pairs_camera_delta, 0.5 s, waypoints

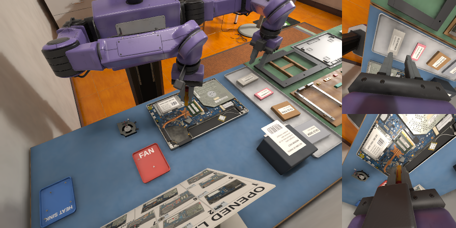R 55 -60 618, 4 62 78, 99 9 -12, 16. L 365 -217 750, 4 62 79, 64 59 -49, 34. Base. Camera 1390, -4 -62 -78

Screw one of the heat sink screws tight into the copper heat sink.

R: position x=+1 y=-1 z=+1 rotation rx=-3.2 ry=-50.1 rz=-63.2 grip=-16 | L: position x=+0 y=+0 z=+0 | base forward=+0 left=+0 turn_left=+0.0
